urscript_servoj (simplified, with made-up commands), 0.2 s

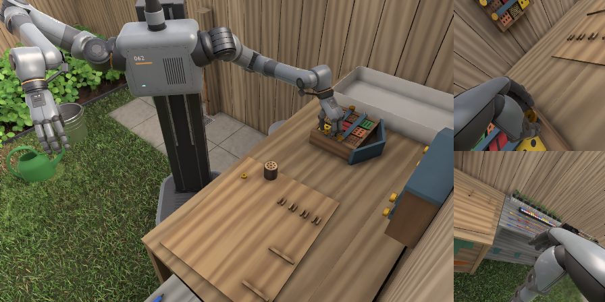R joints 51 126 -34 143 108 -46 28, 451 -261 354, 0 1 -100, 94 34 1, 96, tips 17 -13 122, 29 106 123, 6 107 125, -18 107 121. L joints -47 26 49 124 54 -65 1, 211 624 100, 0 -2 -100, -86 -51 1, 34, tips 17 -22 124, 26 -71 125, 6 -72 125, -13 -40 66. Torso joints 662. Base. Camera 1196 232 946, -73 -1 -68, 3 100 -5
right: servoj([0.8916, 2.1971, -0.5915, 2.4997, 1.8928, -0.8027, 0.4899])
right: rq_move(0)
right: set_thumb([0.017, -0.013, 0.122])
right: set_index([0.029, 0.106, 0.123])
right: set_middle([0.006, 0.107, 0.125])
right: set_ring([-0.018, 0.107, 0.121])
left: servoj([-0.8165, 0.4586, 0.8525, 2.1669, 0.9392, -1.1405, 0.0144])
left: rq_move(166)
left: set_thumb([0.017, -0.022, 0.124])
left: set_index([0.026, -0.071, 0.125])
left: set_middle([0.006, -0.072, 0.125])
left: set_ring([-0.013, -0.040, 0.066])
set_torso([0.662])
set_base([0.000, 0.000, 0.0000])

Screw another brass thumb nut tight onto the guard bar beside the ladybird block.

right: servoj([0.8912, 2.1955, -0.5909, 2.4986, 1.8922, -0.8033, 0.4903])
left: servoj([-0.7073, 0.3611, 0.7652, 2.2290, 0.4867, -1.2683, 0.5050])
set_base([0.000, 0.000, 0.0001])
